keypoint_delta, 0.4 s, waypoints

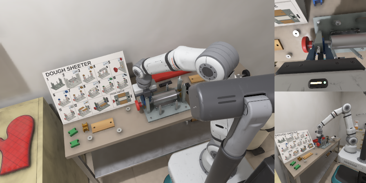R -43 846 672, 0 100 0, 96 0 29, 26. Base. Camera 1697, -8 75 65, 99 10 0

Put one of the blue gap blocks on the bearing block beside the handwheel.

R500502500486499495514499505
